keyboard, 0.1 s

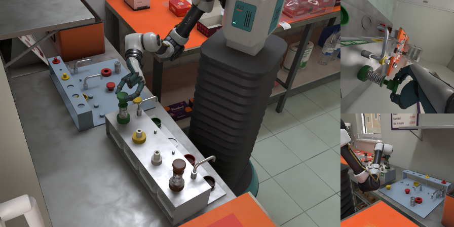R -118 797 982, -58 42 -70, 78 3 -63, 30, tips 15 25 124, 25 68 125, 5 72 125, -10 43 56, -22 42 51. Base. Camera 1834, 5 67 74, 100 -7 0

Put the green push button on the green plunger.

> f1 x15
